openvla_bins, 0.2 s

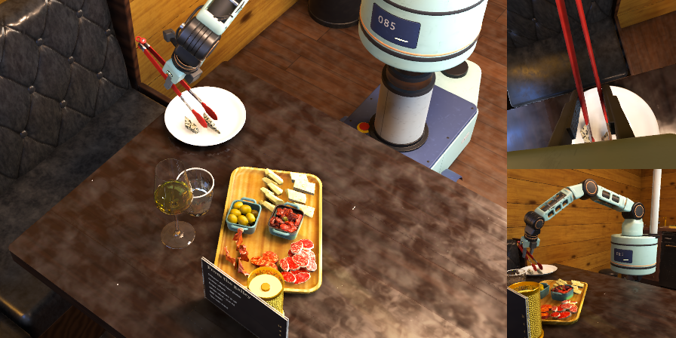R -198 -210 2012, -33 33 88, 69 -56 47, 29. Camera 1475, 0 -65 -76

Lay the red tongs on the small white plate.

128 128 128 128 128 128 100
